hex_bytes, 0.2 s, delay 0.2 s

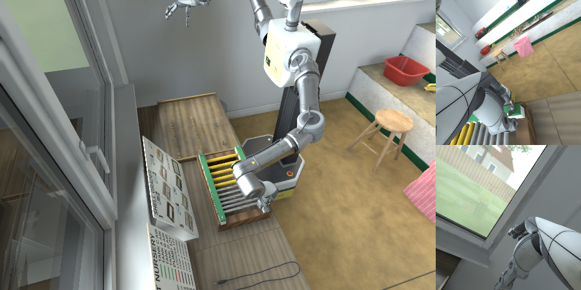R -230 607 1558, -41 90 -12, -90 -43 -11, 104, tips 9 -10 133, 25 112 135, 7 113 135, -11 113 131. L 215 988 586, -1 100 0, -79 0 -62, 26, tips 14 -21 134, 16 -79 135, 7 -47 79, -11 -43 71. Base. Camera 1101, 0 73 69, 100 0 0

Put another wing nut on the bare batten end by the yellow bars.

8018038038008008000008008008008008008008008008008008008008087FF753800800800C4C80080080080380E7F77F4806814800800800800800800
